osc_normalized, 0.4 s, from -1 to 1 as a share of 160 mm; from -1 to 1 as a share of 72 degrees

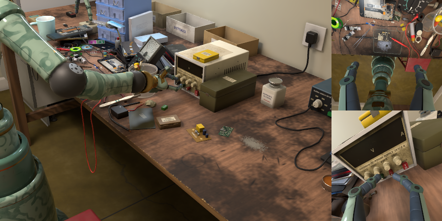R 529 -323 58, 96 0 -28, -11 -92 -39, 18, tips 0 -14 96, 0 14 97. L 365 -27 234, -4 0 -100, 0 -100 0, 83, tips 0 50 96, 0 -49 97. Camera -223 -1231 625, 53 69 -50, 79 -61 1

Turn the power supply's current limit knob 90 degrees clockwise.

[0.072, -0.006, -0.020, 0.000, 0.000, 0.000, 0.57, 0.000, 0.000, 0.000, 0.000, 0.000, 0.000, 0.000, 0.000, 0.000, 0.000, 0.000, 0.000, -1.00, 0.000, 0.000, 0.000, 0.000, 0.000, 0.000]
